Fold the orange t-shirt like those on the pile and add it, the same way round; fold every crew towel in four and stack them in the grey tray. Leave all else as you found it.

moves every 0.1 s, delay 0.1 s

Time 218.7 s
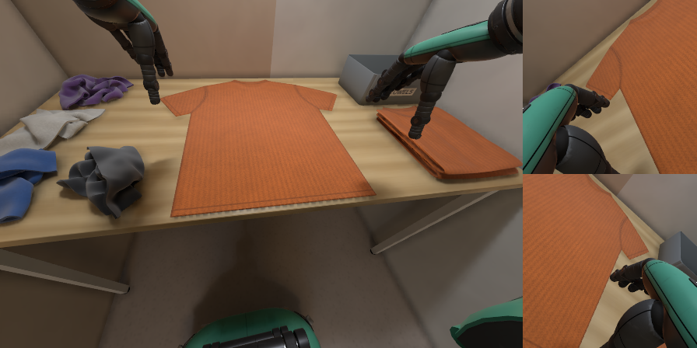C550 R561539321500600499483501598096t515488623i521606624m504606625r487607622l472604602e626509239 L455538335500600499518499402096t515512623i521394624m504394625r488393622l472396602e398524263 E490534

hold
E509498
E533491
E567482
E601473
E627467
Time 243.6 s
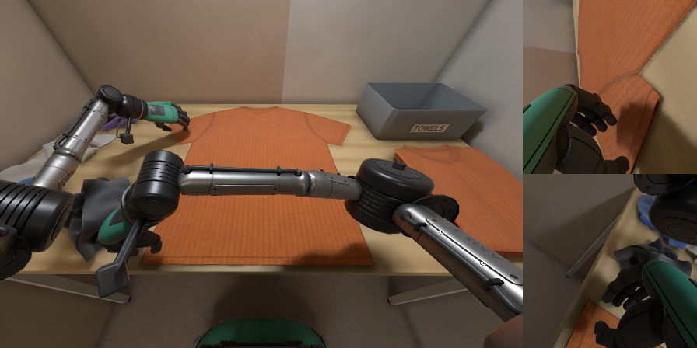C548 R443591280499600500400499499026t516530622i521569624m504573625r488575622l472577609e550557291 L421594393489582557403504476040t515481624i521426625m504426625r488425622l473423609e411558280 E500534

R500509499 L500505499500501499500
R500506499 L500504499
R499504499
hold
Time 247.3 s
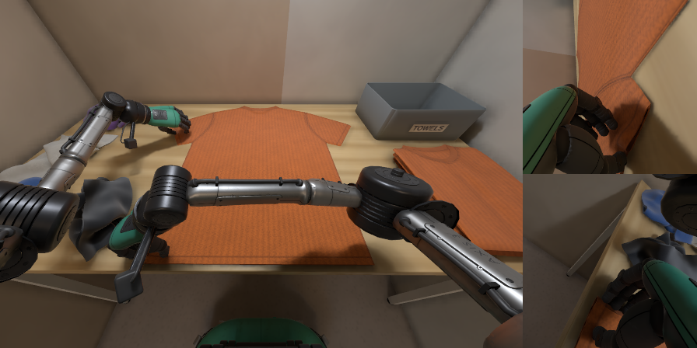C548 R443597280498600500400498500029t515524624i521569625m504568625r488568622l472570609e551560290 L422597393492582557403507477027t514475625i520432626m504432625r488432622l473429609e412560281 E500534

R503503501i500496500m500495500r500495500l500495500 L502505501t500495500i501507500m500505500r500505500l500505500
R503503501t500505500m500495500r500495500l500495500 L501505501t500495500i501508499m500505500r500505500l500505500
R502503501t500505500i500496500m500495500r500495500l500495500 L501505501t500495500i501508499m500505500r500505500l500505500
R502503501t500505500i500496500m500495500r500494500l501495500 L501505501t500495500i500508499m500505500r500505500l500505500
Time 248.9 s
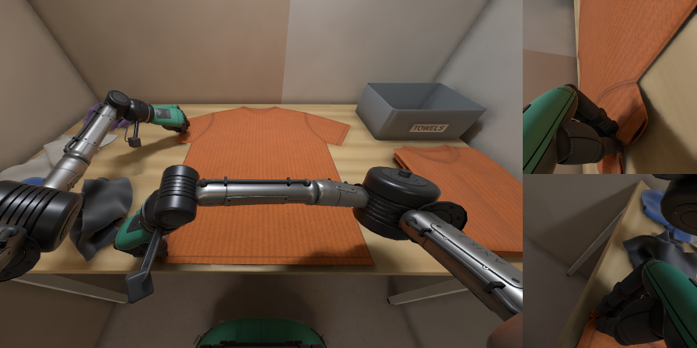C548 R446597280498600500400498500000t514536626i522551626m504550626r487547621l472549609e554561290 L424596394492581558403507477000t516459626i522447626m505450627r488453622l472451609e413560281 E500534

Lt506452472
hold
Rt508547472m504484492
Ri497474487
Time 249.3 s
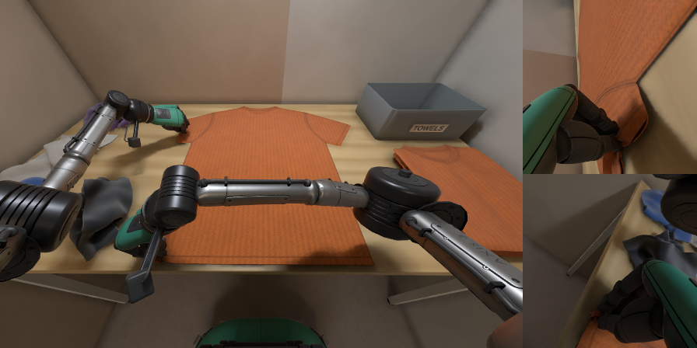C548 R446597280498600500400498500000t513539625i521552626m501551626r487547621l472549609e554561290 L424596394492581558403507477000t515458626i522447626m503450627r488453622l472451609e413560281 E500534

hold
hold
Rt508547472m502485491
hold
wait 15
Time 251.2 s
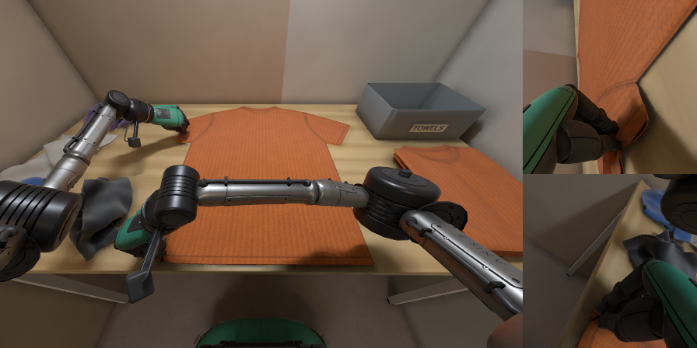C548 R446597280498600500400498500000t513540625i522552626m504550627r487547621l472549609e554561290 L424596394492581557403506477000t514457625i522447626m503449627r488453622l472451609e413560281 E500534

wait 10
R500501501 L500502500
R500498501 L500497500
R500495500 L501489500
R501491500m502484491 L503480501t507456475i495528486m502516491
R503487499t508543473 L507471500501501500500t505463482i496524489m502513493
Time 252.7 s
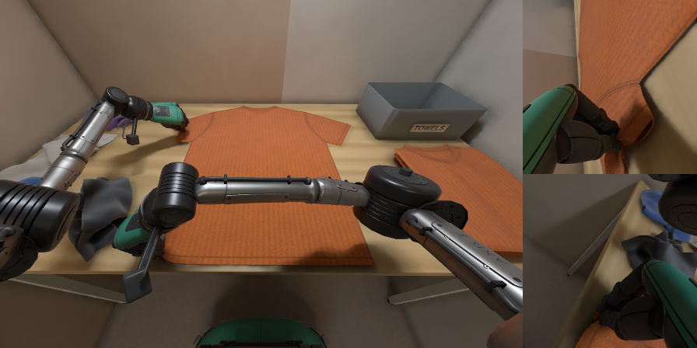C548 R446595279498600500400498500000t513543624i522551626m504551627r487547621l472549609e554560290 L425594393492582557403506477000t514457625i523447626m503449627r488453622l472451609e413559281 E500534

R506484499 L511467500t504471488i496520492m501511494
R508484500 L516465500500501500500t503476490i497517493m502510495
R510484500e508490504 L521465500t503475490
R512485500 L526468499500501500500
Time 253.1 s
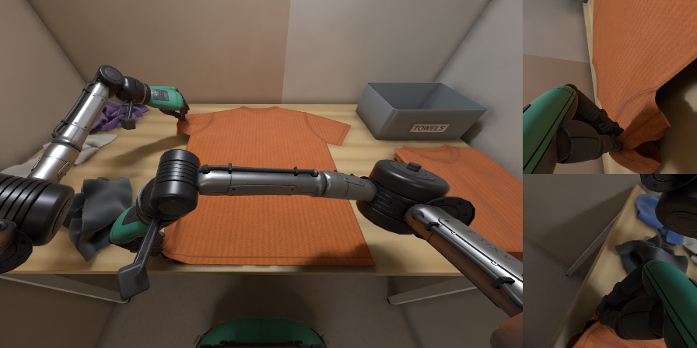C548 R449589280498600500400498500000t513544624i522551626m503550627r487547621l472549609e556558291 L430580393492582557403506478000t515458626i525449626m503450627r488453622l472451609e412556282 E500534

R513486500 L530470499500502500500
R515487500 L533473500e507489507
R516488499 L537476500500502499500
R518490499 L539481500500502499500
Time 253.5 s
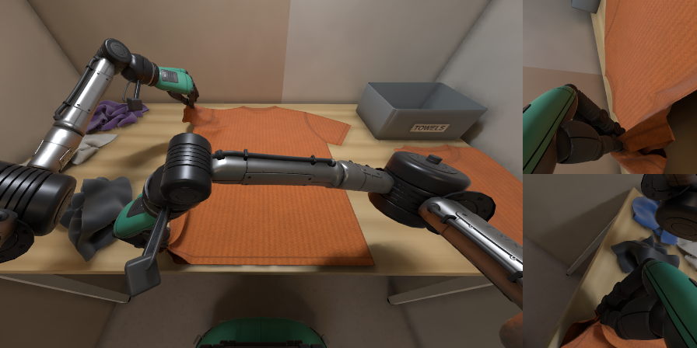C548 R454583280498600500400498500000t513544624i522551626m503550627r487547621l472549609e560555292 L442569393493582557402506480000t516458626i526449626m505450628r488453622l472451609e414553284 E500534

R519493500 L541484499500503500500
R519494500 L542488500
R519496500 L542492500500502500500
R517498499 L537496500500502500500
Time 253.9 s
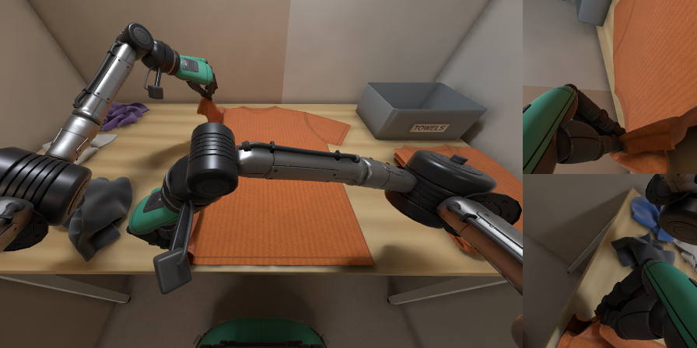C548 R462580280498600500400498500000t513544624i522551626m503550627r487547621l472549609e567554291 L459563393495582557402506483000t516458626i526449626m505450628r488453622l472451609e420550287 E500534

R513499499 L529498499
R509499499 L519500499
R505500500 L512501500500501499500
L506501500
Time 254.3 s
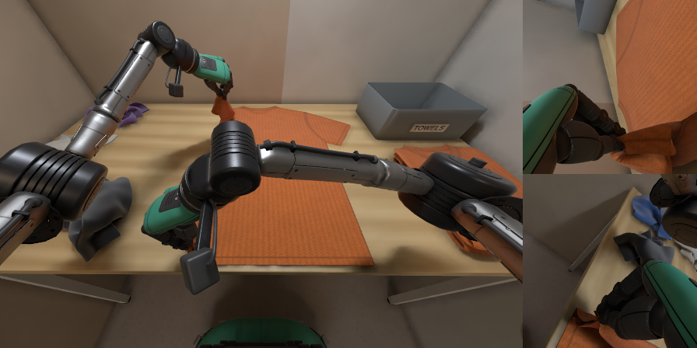C548 R467580279498600500400498500000t513544624i522551626m503550627r487547621l472549609e573554290 L470562393496582557401506485000t516458626i526449626m505450628r488453622l472451609e425550289 E500534

R501500500
hold
hold
hold
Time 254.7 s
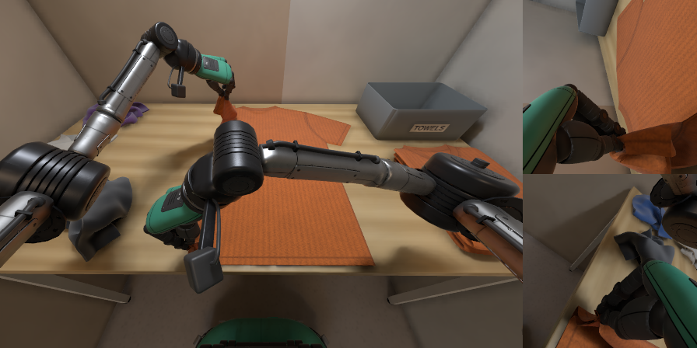C548 R467580280498600500400498500000t513544624i522551626m503550627r487547621l472549609e573554290 L471562393497582557401506485000t516458626i526449626m505450628r488453622l472451609e426550290 E500534

hold
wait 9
R502500500 L504500500
R504500500 L510501500
R509501500 L520503499500501501500
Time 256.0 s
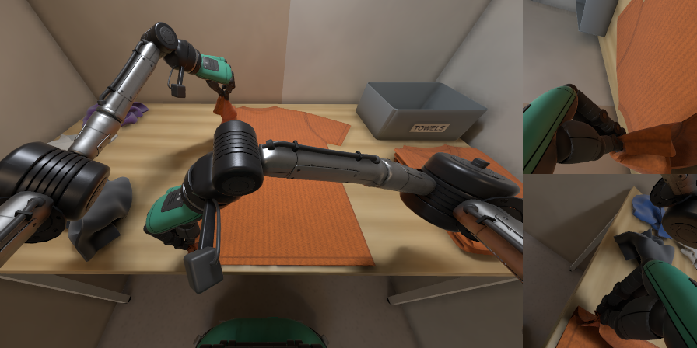C548 R468580280498600500400498500000t513544624i522551626m503550627r487547621l472549609e574554290 L471562393497582557401507485000t516458626i526449626m505450628r488453622l472451609e427550290 E500534

R513502499 L528506499500502501500
R516505500 L535511500
R517506500 L538516500500502500500
R517509500 L537520499
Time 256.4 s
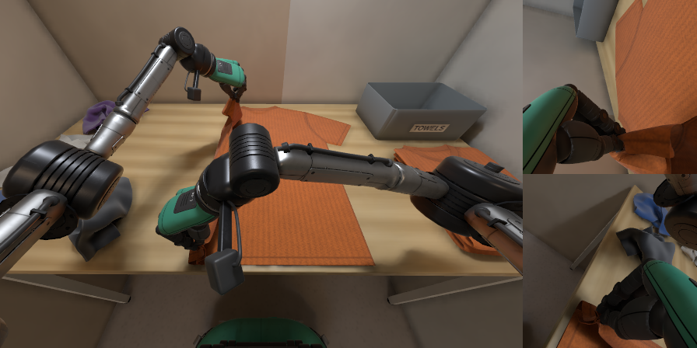C548 R471581280498600500400498500000t513544624i522551626m503550627r487547621l472549609e578555288 L480564393497582557401506487000t516458626i526449626m505450628r488453622l472451609e432550291 E500534

R515510499 L533523499501502500500
R513512499 L529526499
R512513500 L525530500500501500500
R510514500 L521533500500501500500
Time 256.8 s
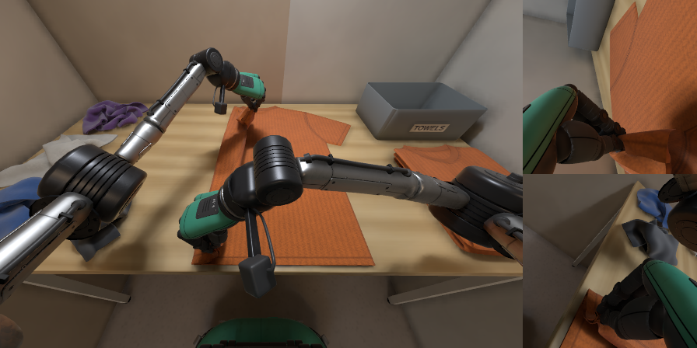C548 R478585280498600500400498500000t513544624i522551626m503550627r487547621l472549609e585557285 L494573393499582558401506489000t516458626i526449626m505450628r488453622l472451609e440553291 E500534

R508515500 L517533500
R505514500 L511532499500501500500
R503513500 L506528499
R501509499 L503520499
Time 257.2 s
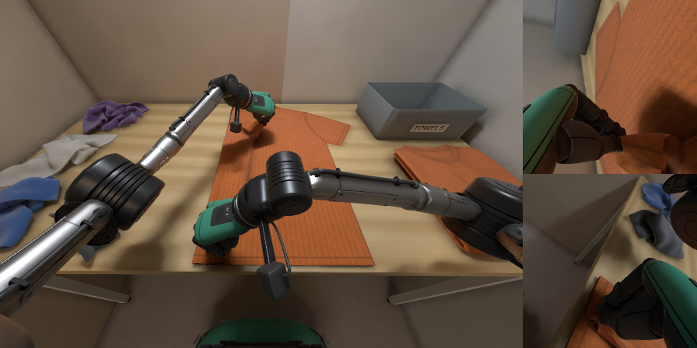C548 R482591280498600500400498500000t513544624i522551626m503550627r487547621l472549609e590559282 L503588393499582557401506490000t516458626i526449626m505450628r488453622l472451609e446557290 E500534

R500506500 L501513500
R500502500 L500505500
R500501500
hold
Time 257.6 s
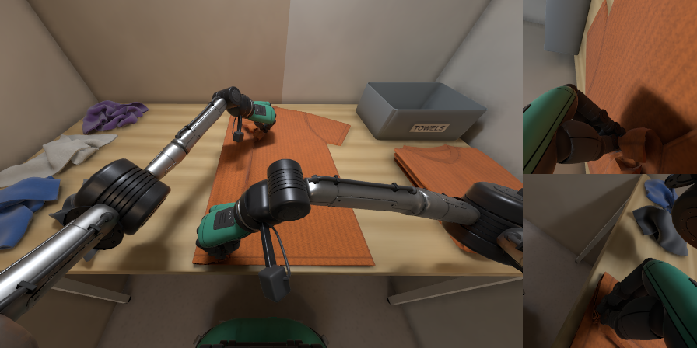C548 R482594280498600500400498500000t513544624i522551626m503550627r487547621l472549609e590561281 L504594393499582558401506491000t516458626i526449626m505450628r488453622l472451609e447559290 E500534

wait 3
Rt508540476i497477488m503486492r500501500l500501500 Lt501475490i494514494m500508495r500499500l500499500
Rt505522488i498491495m502498496r499510502l498508501 L500500500t500490496i495504498m499498497r499491501l497491501
Rt503490500i499514501m501513500r499523502l498520501 Lt499512499i496487501m499480501r499478501l498481501
Rt502473501i500523500m501522500r500525501l500527500 Lt500524499i496476500m500476499r499477500l500475500
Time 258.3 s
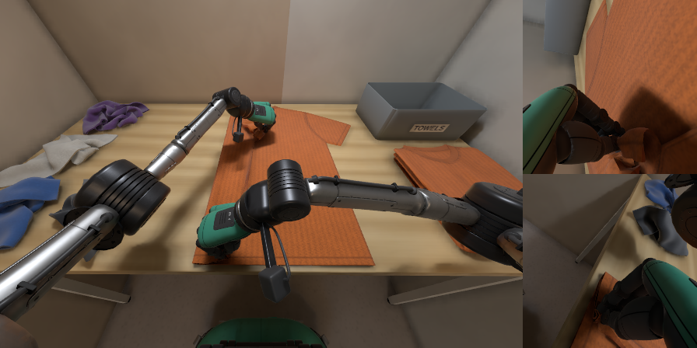C548 R482594280498600500400498500000t513545624i521553626m503553626r487552622l471553610e590561281 L504594393499582558401506491000t515458625i524447627m503447626r487448622l471446610e447559290 E500534

Rt502468501i500521499m501519499r501516499 Lt501528499i497476499m501480499r501479499
Rt500477500i500516498m501516498r501509498 Lt500518499i498484499m501489498l501490499
Rt500492499i500506499m501507499r500506499l501505499 Li499495499l501494499
Rt501500500i500502500 Lt500501500
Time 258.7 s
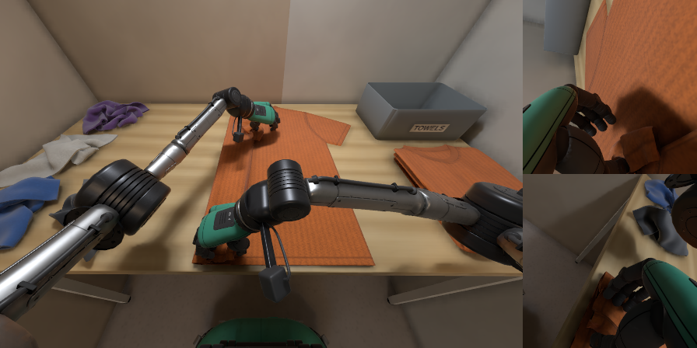C548 R482594280498600500400498500043t515517624i521575625m504574625r487573622l472577610e590561281 L504594393499582558401506491043t515483624i521424626m504425626r487424622l472424610e447559290 E500534

Rt500502501r500502500
hold
Rt500501500
hold
R501500500 L501500500
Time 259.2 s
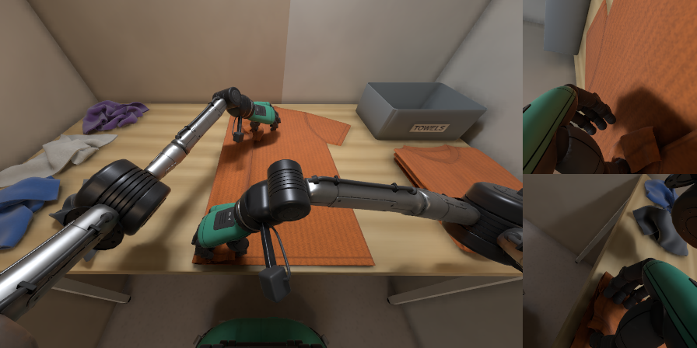C548 R482594280498600500400498500045t515517625i521577625m504577625r487577622l472580609e590561281 L504594393499582558401506491045t515484624i521423625m504423625r488423622l472420609e447559290 E500534

R502500500
R502501499 L502500499
R503501499 L503500499
R504500500 L504501500
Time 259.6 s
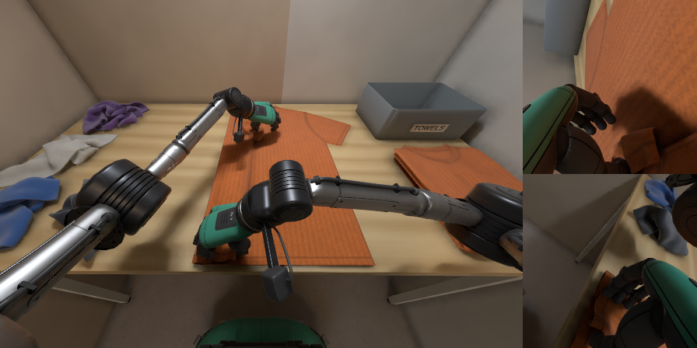C548 R483594280498600500400498500045t515517624i521577625m504577625r487577622l472580609e591561281 L504594393499582558401506491045t515484624i521423625m504423625r488423622l472420609e447559290 E500534

R504500500 L505500500
R505500500 L505499500
R506500500 L505499500
R506499500 L506500500
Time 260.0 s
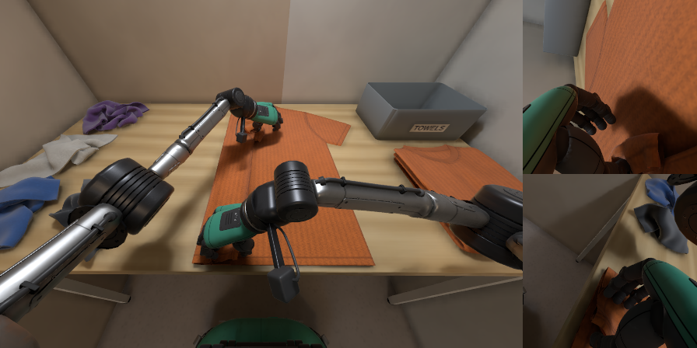C548 R485595280498600500400498500045t515517624i521577625m504577625r487577622l472580609e593561280 L506595393499582558401506491045t515484624i521423625m504423625r488423622l472420609e449558290 E500534

R506500499e506495498 L507500500
R506500499 L507500499
R507500500 L508499499
R508499500 L509500499
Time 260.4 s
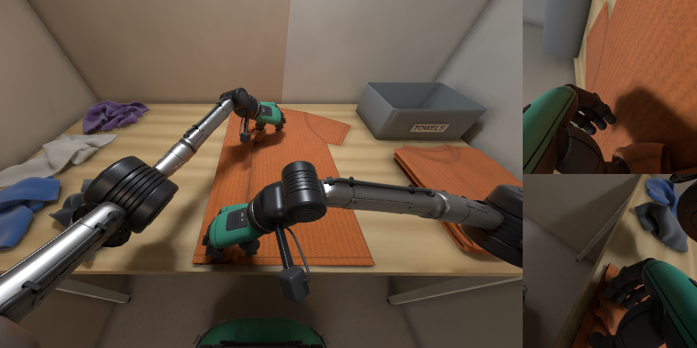C548 R487595280498600500400498500045t515517624i521577625m504577625r487577622l472580609e595559278 L509595393499582558401506491045t515484624i521423625m504423625r488423622l472420609e451557290 E500534

R509499500 L511499500e505493502
R510499499 L512499500e506492502
R510499499 L513498500e508492502
R509499500 L513499499e509493501
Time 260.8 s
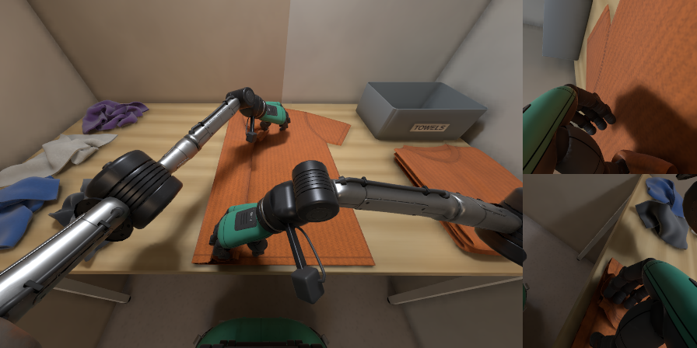C548 R491594279498600500400498500045t515517624i521577625m504577625r487577622l472580609e599558276 L513594393499582558401506491045t515484624i521423625m504423625r488423622l472420609e453555291 E500534

R508499500 L511499500e508492500
R507499500 L509499500e507493500
L506499500e505495500
R502500500 L503499500e502497500
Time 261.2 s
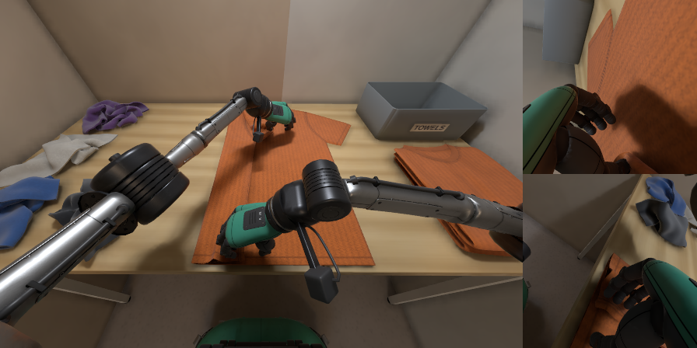C548 R494594280498600500400498500045t515517624i521577625m504577625r487577622l472580609e602557274 L518594393499582557401506491045t515484624i521423625m504423625r488423622l472420609e457552291 E500534

R501500500 Le500499500
hold
hold
R500498500t500501500m500499500r500499500l500498500 L500498499t500498500i500501500m500501500r500501500l500502500
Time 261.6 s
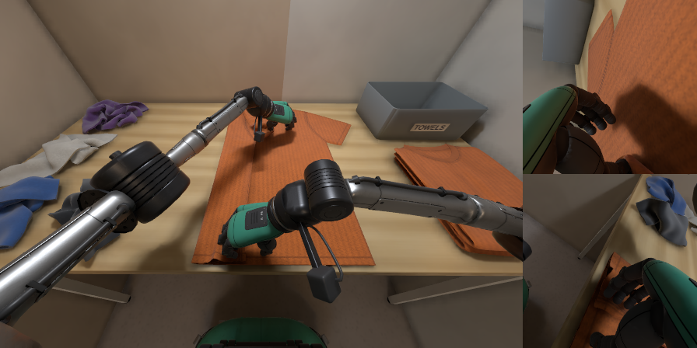C548 R495594280498600500400498500045t515517624i521577625m504577625r487577622l472580609e603557273 L518594393499582557401506491045t515484624i521423625m504423625r488423622l472420609e457551291 E500534

R501496500t500503500i500499500r500495500l500494500 L500497499t500496500r500506500l500506500
R502492500t501512498i500495499m500497499 L501496498t501488498i500506499m500503499
R503488501t500501500i500499500m500499500r500498500l500498500 L502494496t500497500i500502500m500501500r500503500l500503500e492498501
R504484502t500509499i500495500m500497500r500497500l500498500 L503492495t500490498i500506499m500504499r500503500l500503500
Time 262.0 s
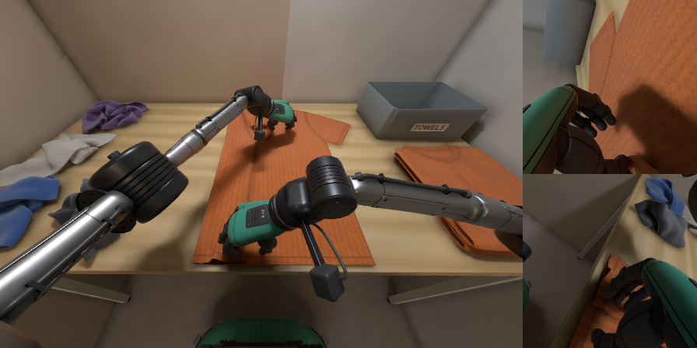C548 R495592280498600500400498500039t515521624i521576625m504576625r487573622l472575609e603557273 L519593393499582557401506491039t515479624i521425625m504424625r488427622l472425609e457551291 E500534

R505481503t499495501i500500501m500500501r500502500l500502500 L503490494t499505501i500498501m500501501r500497500l500497500
R507480504 L502489493
R509481505 L502487492
R512484507502501500500 L500486492499498500500
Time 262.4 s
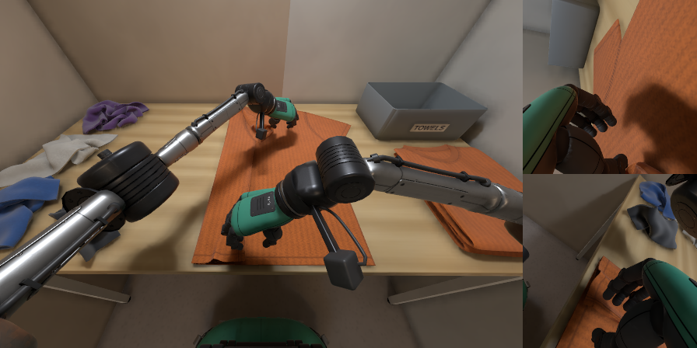C548 R498584281498600500400498500038t515521624i521574626m504574626r487574622l472576609e604553274 L520589390499582557401506491038t515479624i521426626m504426626r488426622l472424609e453551292 E500534

R515486509503502499500 L498485491498496500500
R520487513504502499500 L493482491497495500500
R525487517504502499500 L490480491496494500500
R529488521505503499500 L485480491496494500500
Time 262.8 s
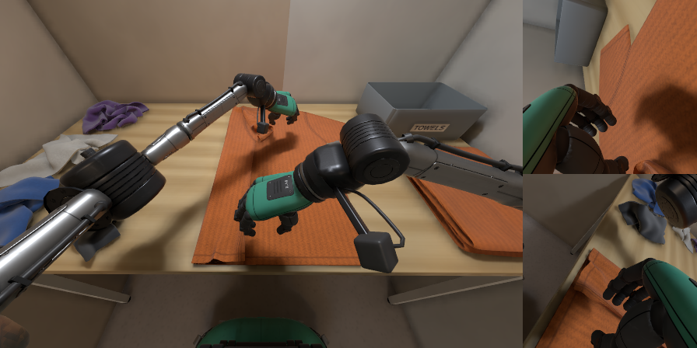C548 R503579285499600504400499502039t515520624i521574626m504575626r487575622l472576609e609549271 L519584387497583555401505486039t515480624i521426626m504426626r488425622l472423609e447551292 E500534

R532488524505503499500 L482481491496494500500
R534489526505503499500 L479482491496494500500
R535491528505503499500 L478482491495494501500
R536492530505503499500 L476483491495494501500
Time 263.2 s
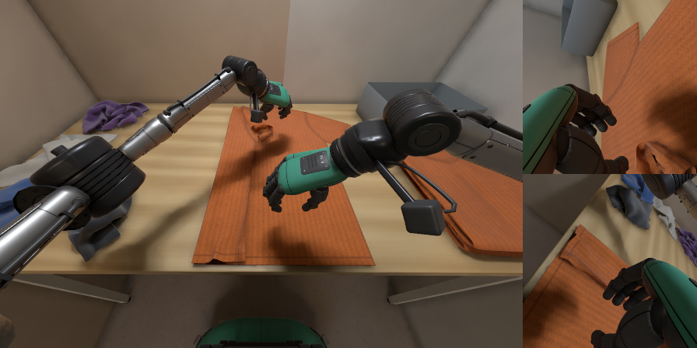C548 R518574296500599511400499506039t515520624i521574626m504575626r487575622l472576609e617545262 L510575382491586550403504476039t515480624i521426626m504426626r488425622l472423609e439549292 E500534

R536492532505503499500e511489482 L475484491496494501500
R536493533505503499500 L474487491496494500500
R535494533505503499500 L475489490496494500500
R533496533505503499500 L476493490495494500500
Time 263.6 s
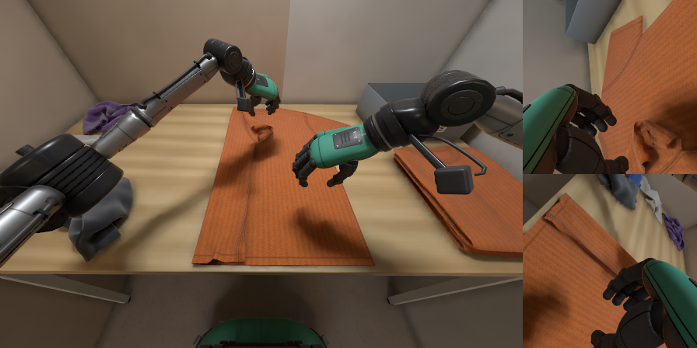C548 R533571310501598518401499510039t515520624i521574626m504575626r487575622l472576609e622542254 L500570379487589544405502468039t515480624i521426626m504426626r488425622l472423609e431548291 E500534

R531497534505503498500 L477494490495495500500
R528498533505502499500 L478496490496496500500
R525499532505502499500 L479497489496497499500
R524500532506502499500 L478497489496497499500
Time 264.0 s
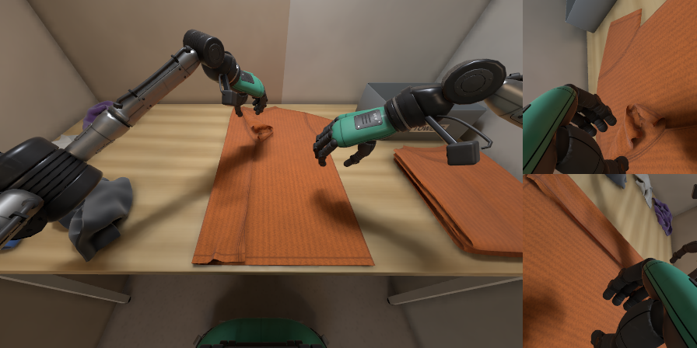C548 R545570324503597525401499514039t515520624i521574626m504575626r487575622l472576609e623541252 L491568374484591538408500462039t515480624i521425626m504426626r488425622l472423609e424548289 E500534

R523501532506502499500 L478497489496497498500
R522502533506502500500 L478498489496498498500
R521502534506502500500 L478498488496498498500
R520503535507502500500e496501509 L477497488497497499500
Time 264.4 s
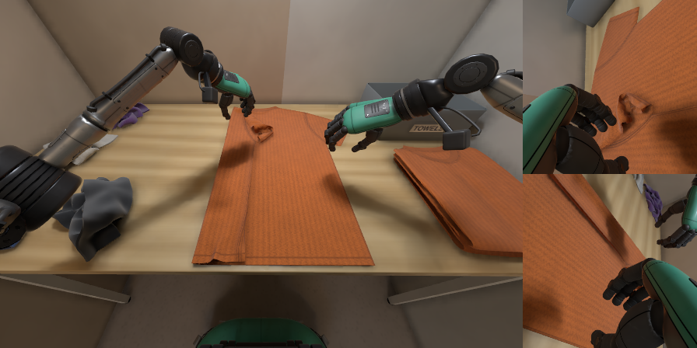C548 R553571336504595531401499516039t515520624i521574626m504575626r487575622l472576609e622542254 L483567370486593533409500459039t515480624i521425626m504426626r488425622l472423609e416549286 E500534

R520504535507502499500 L477498488496497499500
R520505536507502499500 L476498488496498498500
R519506536506501500500 L476497488496498498500
R518507537506501500500 L476499487496497498500
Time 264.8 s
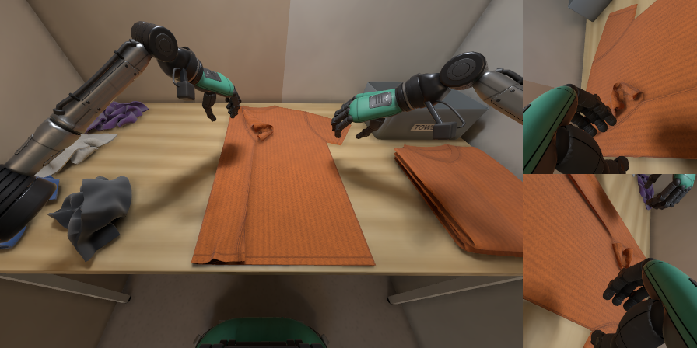C548 R563572353505591540402498518039t515520624i521574626m504575626r487575622l472576609e620543258 L472566364487595527411501455039t515480624i521425626m504426626r488425622l472423609e409550282 E500534

R517507537506502500500 L477499487496497498500
R516508538507502499500 L476499488496498499500
R515509537507502499500 L476499488496498499500
R514509535506501500500 L478499489497498499500
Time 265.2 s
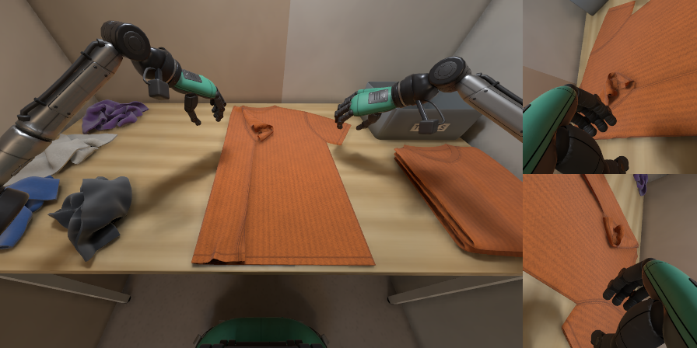C548 R569576369506588547402496520039t515520624i521574626m504575626r487575622l472576609e615546265 L462565358488597522412500452039t515480624i521425626m504426626r488425622l472423609e402550277 E500534

R512509532505501500500 L480499489497498498500
R510508529505501500500 L482499490497498499500e487496489
R508508526505502499500 L484500491497498499500
R506507523 L487498492498498499500
